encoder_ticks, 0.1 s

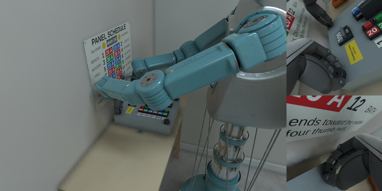R joints 49 -5 -52 51 -6 -95 103, 551 -102 73, 4 0 -100, 47 -88 2, 18, tips 14 29 124, 24 62 125, 6 62 125. L joints 61 21 -73 52 97 -51 -62, 550 110 73, 3 -1 -100, -25 97 -1, 18, tips 15 -30 124, 24 -63 125, 6 -62 124. Torso joints 450. Base. Camera 137 805 631, 32 -80 -51, -94 -35 -3
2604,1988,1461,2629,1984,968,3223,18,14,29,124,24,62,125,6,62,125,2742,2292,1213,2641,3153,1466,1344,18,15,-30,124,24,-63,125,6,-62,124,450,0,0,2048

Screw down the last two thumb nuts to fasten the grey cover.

2606,1987,1462,2628,1985,967,3220,3,17,45,119,23,53,122,6,54,121,2744,2292,1211,2642,3150,1466,1348,3,16,-41,121,23,-56,123,7,-60,123,450,0,0,2048
